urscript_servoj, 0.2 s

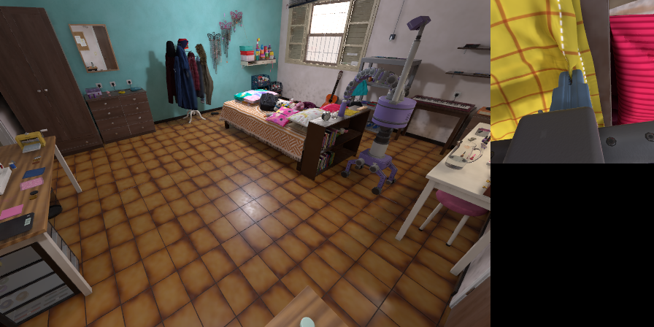R joints -19 25 21 16 -15 12 -103, 613 -65 812, 3 0 -100, 100 5 3, 2. Torso joints 181. Base. Camera -913 2603 1705, 70 -47 -54, -56 -83 -1
servoj([-0.3266, 0.4376, 0.3644, 0.2734, -0.2626, 0.2182, -1.8027])
rq_move(248)
set_torso([0.181])
set_base([0.000, 0.000, 0.0000])

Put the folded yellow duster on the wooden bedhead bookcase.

servoj([-0.3258, 0.4354, 0.3645, 0.2737, -0.2684, 0.2199, -1.7989])
rq_move(250)
set_base([0.000, 0.000, 0.0001])
